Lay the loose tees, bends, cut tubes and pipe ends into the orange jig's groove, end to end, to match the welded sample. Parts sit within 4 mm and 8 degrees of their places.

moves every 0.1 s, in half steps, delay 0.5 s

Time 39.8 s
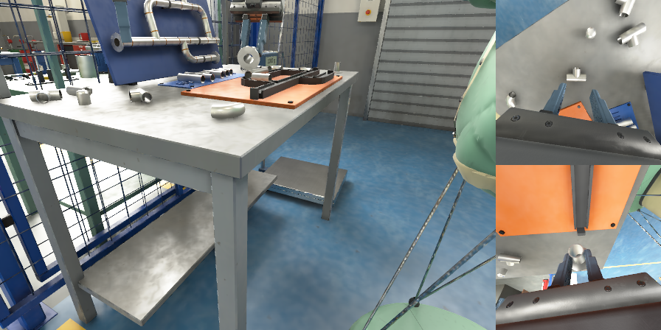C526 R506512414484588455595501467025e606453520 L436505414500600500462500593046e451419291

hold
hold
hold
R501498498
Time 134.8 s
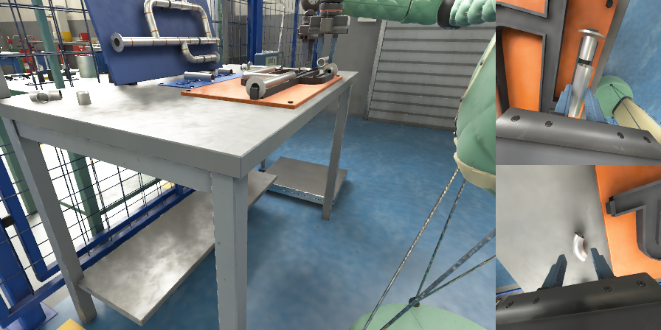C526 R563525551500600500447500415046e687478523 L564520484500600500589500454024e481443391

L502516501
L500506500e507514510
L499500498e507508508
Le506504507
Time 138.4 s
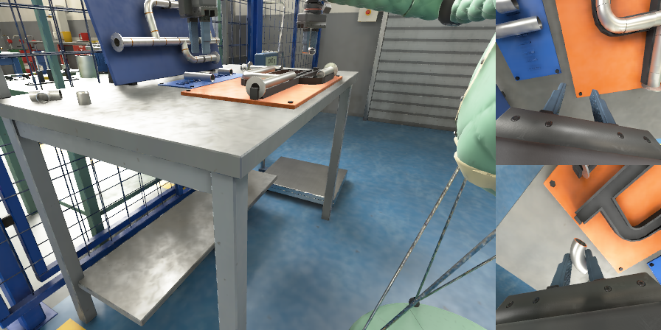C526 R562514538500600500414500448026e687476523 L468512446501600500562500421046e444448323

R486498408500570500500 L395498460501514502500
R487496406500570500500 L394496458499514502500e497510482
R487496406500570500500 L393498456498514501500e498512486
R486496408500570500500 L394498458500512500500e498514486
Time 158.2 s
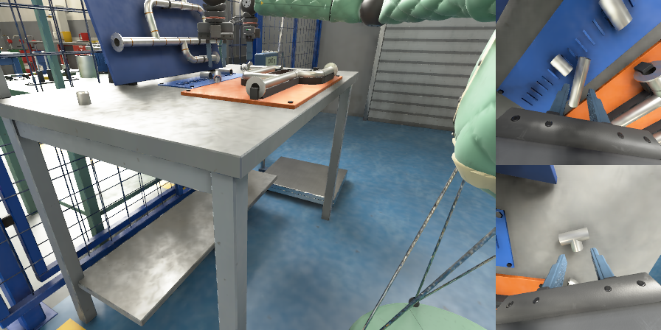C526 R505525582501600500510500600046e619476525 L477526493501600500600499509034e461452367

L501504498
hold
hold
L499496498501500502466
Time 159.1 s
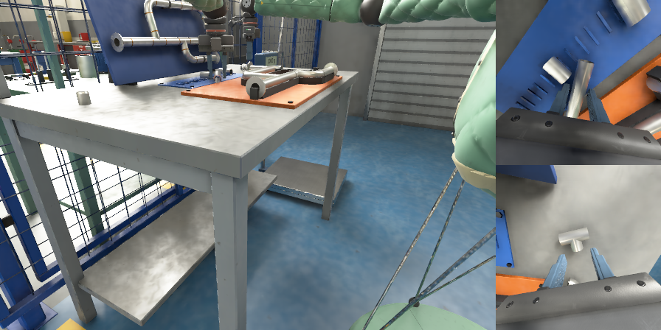C526 R505525582501600500510500600046e619476525 L477534493501600500600499509034e460457368

hold
hold
hold
L501472496
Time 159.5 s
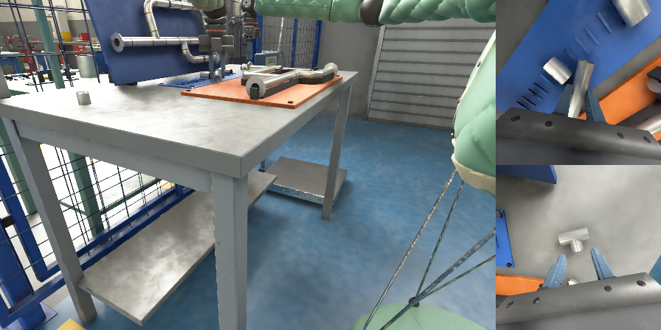C526 R505525582501600500510500600046e619477525 L477534493500600500600500509024e461456368

L503444497
L516418497500504500500
L534410496499510498500e515472516
L562424497500516500500e521468521
L586444496500522500500
L603468497500524500500
L607480496500524500500
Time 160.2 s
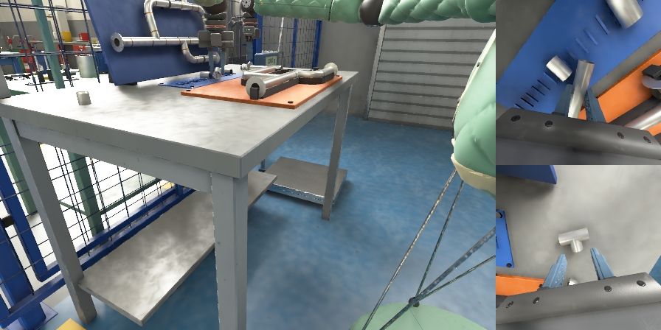C526 R505525582501600500510500600046e619477525 L477529493500600500600500509024e461454368

L607490496500524500500e529504542
L607494496499524498500e531504543
L609496495499524498500e534506546
L607496496500524500500e534510544
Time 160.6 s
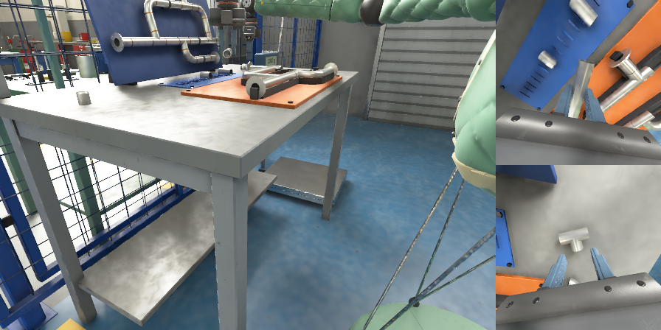C526 R505525582501600500510500600046e619476525 L489514493500600500600500498024e463445369

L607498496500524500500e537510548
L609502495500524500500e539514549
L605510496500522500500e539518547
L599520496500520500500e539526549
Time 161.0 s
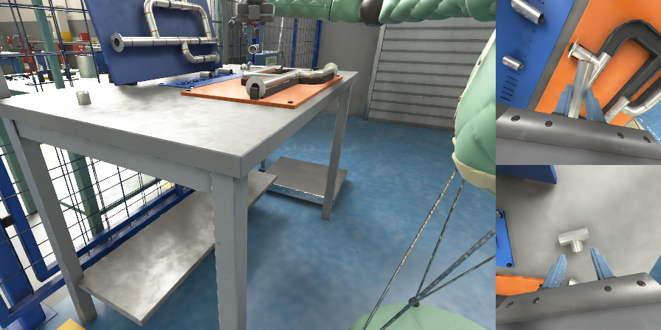C526 R505525582501600500510500600046e619476525 L514512494500600500598500479024e469443377

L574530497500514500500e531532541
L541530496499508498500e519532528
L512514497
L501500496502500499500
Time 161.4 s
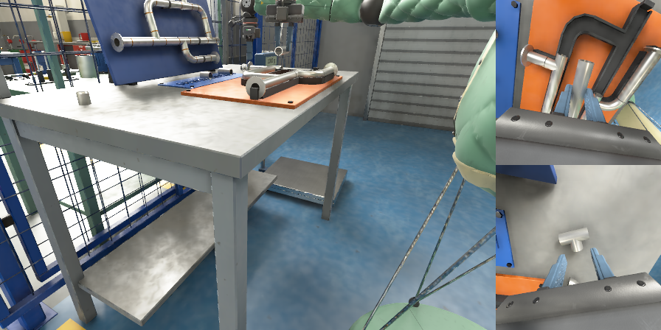C526 R505525582501600500510500600046e619476525 L534513494500600500593500464024e474442383

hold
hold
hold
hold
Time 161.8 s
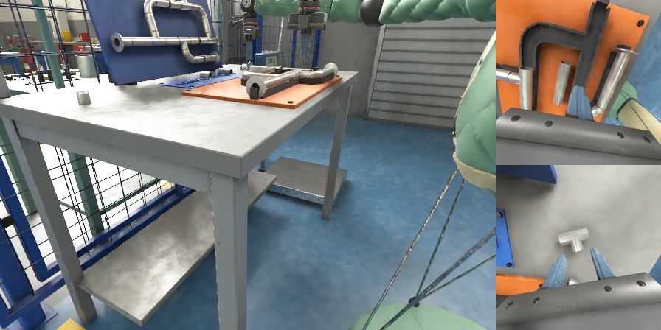C526 R505525582501600500510500600046e618476525 L550519494500600499589500454000e480445390

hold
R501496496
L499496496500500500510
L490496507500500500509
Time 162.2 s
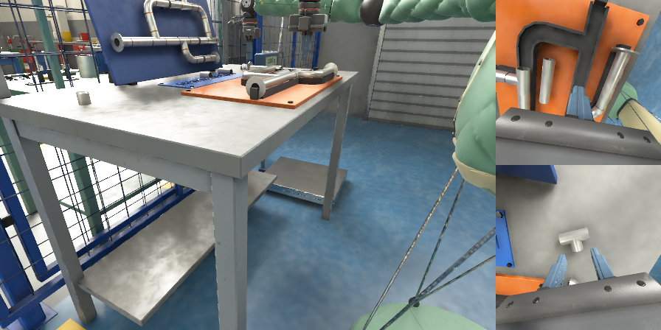C526 R505525582501600500510500600046e619476525 L550519494500600500589500454000e480445390

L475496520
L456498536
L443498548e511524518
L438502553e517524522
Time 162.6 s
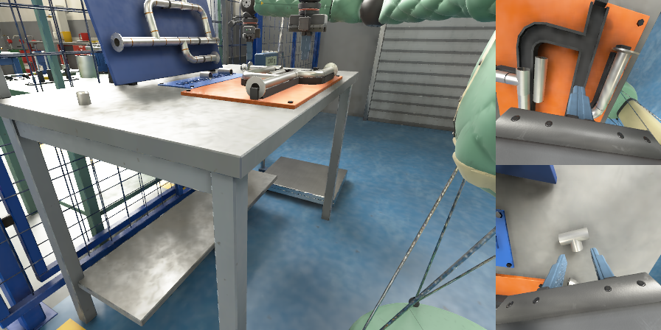C526 R505525582501600500510500600046e619476525 L550519494500600500589500454000e480445390

L440508551e517530524
L453520539
L470528525
L486530510
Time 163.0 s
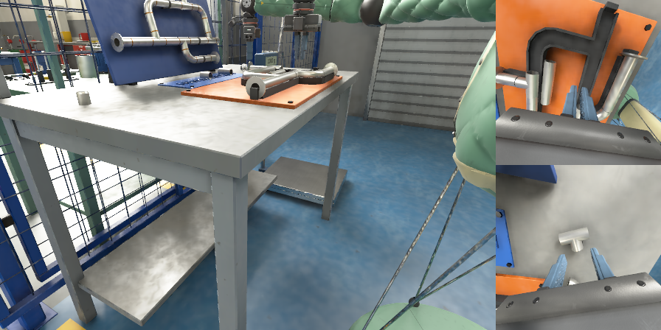C526 R505525582501600500510500600046e619476525 L545519498500600500589500454008e480447391

L496524501
L501516496
L501510496500502500500
L499506498
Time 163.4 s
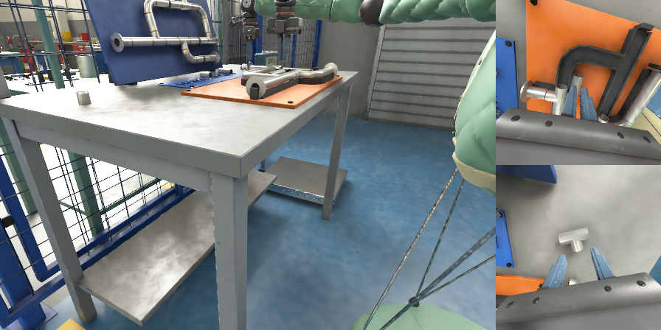C526 R505525582501600500510500600046e619476525 L532521509500600500589499454008e482450393

hold
L503500497
L507500494
L510500493
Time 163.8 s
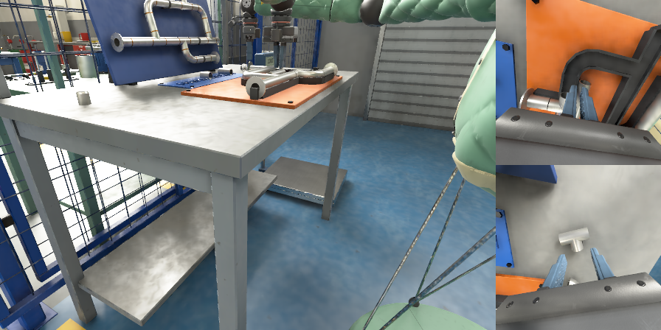C526 R505525582501600500510500600046e619476525 L531527510500600500589500454008e482454394

L516500489
L519500488e509508508
L521500486e509508510
L521500488e509508508
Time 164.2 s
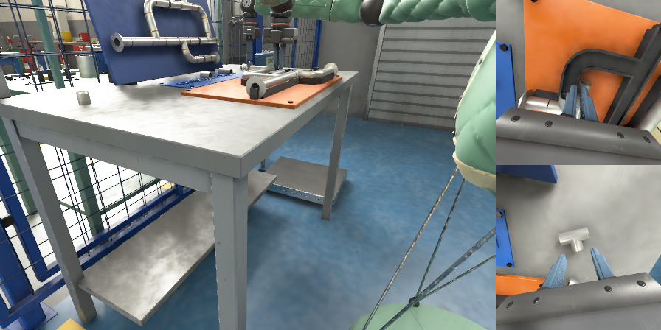C526 R505525582501600500510500600046e619476525 L531528510500600500588500453008e482455394

L523500485
L521500486
L518500489
L512500490
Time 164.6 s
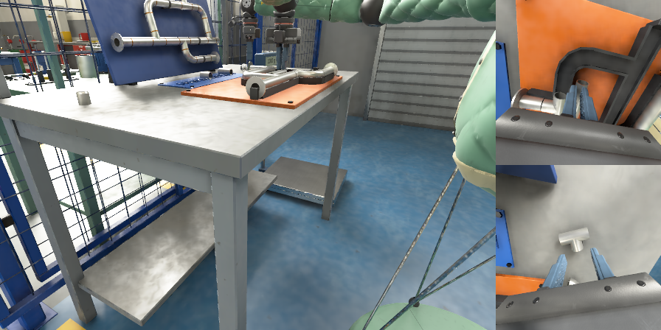C526 R505525582501600500510500600046e619476525 L534528509500600500588500453008e482454394

L508500493
hold
hold
hold
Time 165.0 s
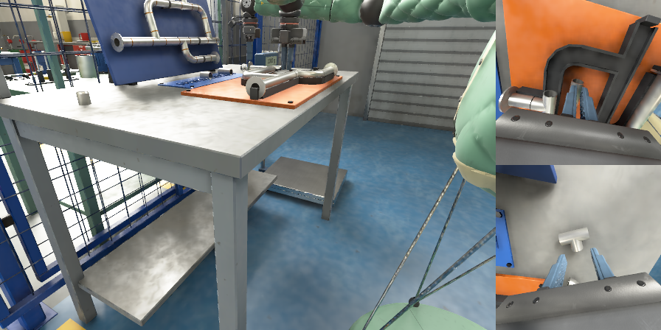C526 R505525582501600500510500600046e619476525 L538528507500600500588500453008e482453394

L503494497
L503488497500500500526
L501478498
L498472494
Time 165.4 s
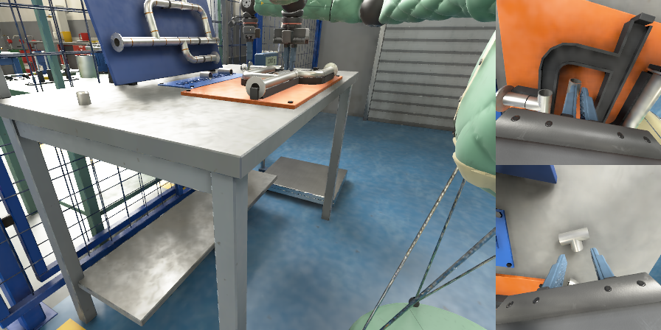C526 R505525582501600500510500600046e619476525 L539528506500600500588500453008e482453394

L486472481
L472480467500502500500e480498481
L467490464
L473498466
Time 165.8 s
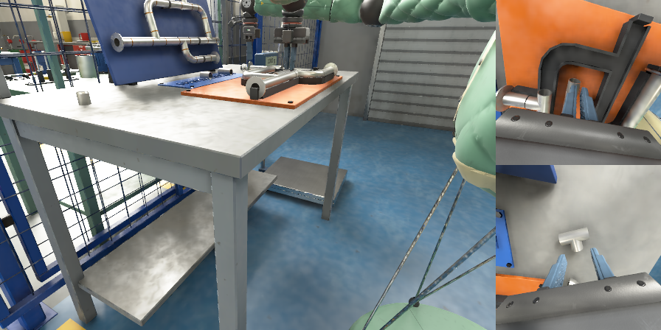C526 R505525582501600500510500600046e619476525 L539527506500600500588500453013e482452394

L483500476
L490498486
L496496493
hold
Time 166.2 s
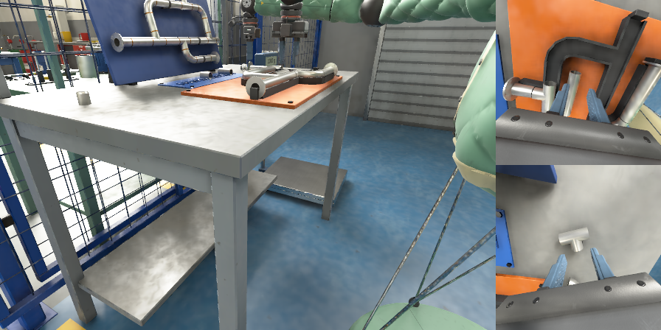C526 R505525582501600500510500600046e619476525 L536523502500600500588500452034e478449389

hold
L499512498
L498526499
L498536499e503532510
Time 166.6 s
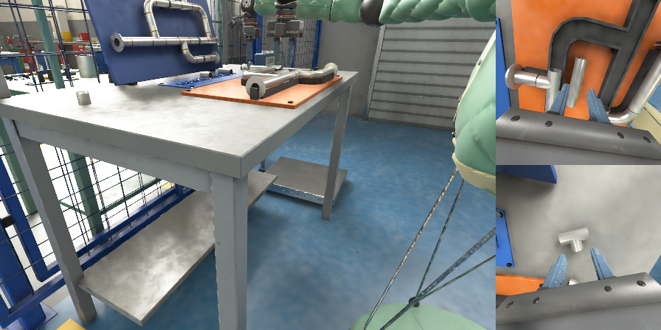C526 R505525582501600500510500600046e619476525 L532523498500600500588500452034e475450386

L498534499e505526511
L499526498
L501516498
hold
hold
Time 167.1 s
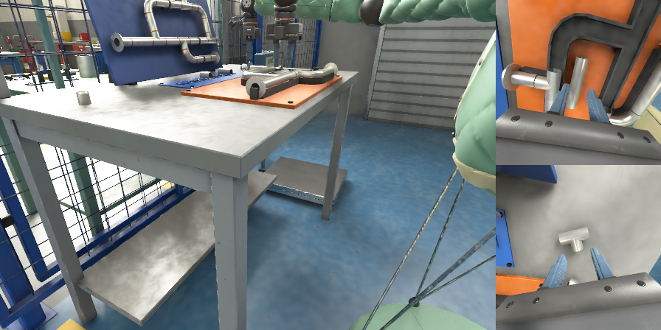C526 R505525582501600500510500600046e619476525 L532526498500600499588500452034e475452386

L499496496502500499466
hold
L501498498500500500500
hold
